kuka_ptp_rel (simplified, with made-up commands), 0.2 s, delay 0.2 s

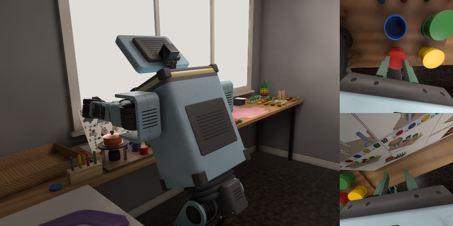R joints 113 67 -98 112 -94 82 -121, 449 -351 100, 0 0 -100, -24 -97 0, 40. L joints 113 5 -102 96 88 -78 76, 414 -48 76, -1 0 -100, -27 -96 0, 36. Torso joints 427. Base. Camera -740 801 584, 71 -66 -22, -69 -72 -4

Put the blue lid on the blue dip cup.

L: PTP_REL {A1 0.37, A2 0.13, A3 0.47, A4 0.28, A5 0.40, A6 -0.46, A7 0.08}
L: GRIP(40.1)
